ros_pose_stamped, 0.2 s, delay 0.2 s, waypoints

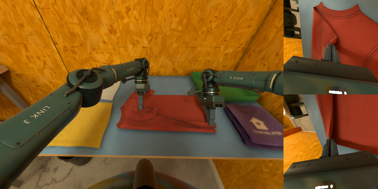R 412 -298 832, -67 0 -74, 74 -1 -67, 3. L 499 16 834, -54 -1 -84, 84 0 -54, 3. Base. Camera 114 2 1247, 76 2 -65, 2 -100 0
right_pose: {position: {x: 0.4121, y: -0.2979, z: 0.8319}, orientation: {x: -0.662, y: -0.658, z: 0.256, w: 0.251}}
right_gripper: {position: 0.0031}
left_pose: {position: {x: 0.4989, y: 0.0156, z: 0.8343}, orientation: {x: -0.679, y: -0.678, z: 0.201, w: 0.196}}
left_gripper: {position: 0.0030}
base: {forward: 0.0000, left: 0.0000, turn_left: 0.000}

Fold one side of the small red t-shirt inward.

right_pose: {position: {x: 0.4122, y: -0.2979, z: 0.8305}, orientation: {x: -0.662, y: -0.658, z: 0.257, w: 0.252}}
right_gripper: {position: 0.0002}
left_pose: {position: {x: 0.4849, y: 0.0157, z: 0.8303}, orientation: {x: -0.676, y: -0.676, z: 0.210, w: 0.205}}
left_gripper: {position: 0.0016}
base: {forward: -0.0005, left: 0.0004, turn_left: 0.000}
